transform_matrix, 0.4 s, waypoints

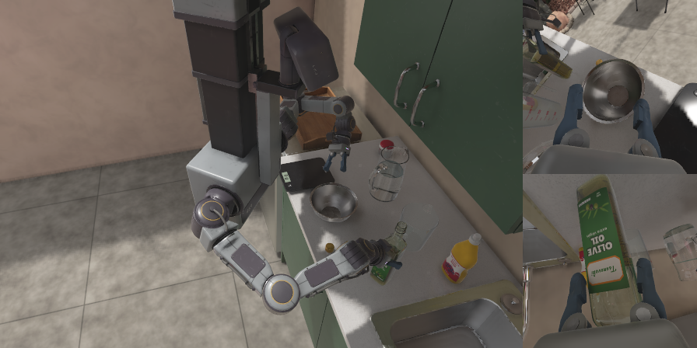R 492 30 151, 41 62 -67, -84 55 -1, 72. L 229 297 178, 11 -81 -57, -79 28 -55, 72. Base. Camera 439 -660 1101, -34 62 -71, 89 46 -3
right matrix: -0.362 -0.835 0.414 0.492 -0.558 0.550 0.621 0.030 -0.746 -0.006 -0.666 0.151; gripper: 0.072
left matrix: -0.606 -0.789 0.106 0.229 -0.509 0.281 -0.814 0.297 0.612 -0.547 -0.571 0.178; gripper: 0.072
base: 0.000 0.000 0.000

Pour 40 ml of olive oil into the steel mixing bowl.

right matrix: -0.119 -0.853 0.508 0.494 -0.186 0.522 0.832 0.027 -0.975 0.004 -0.221 0.133
left matrix: -0.605 -0.789 0.106 0.229 -0.509 0.281 -0.814 0.297 0.612 -0.547 -0.571 0.178
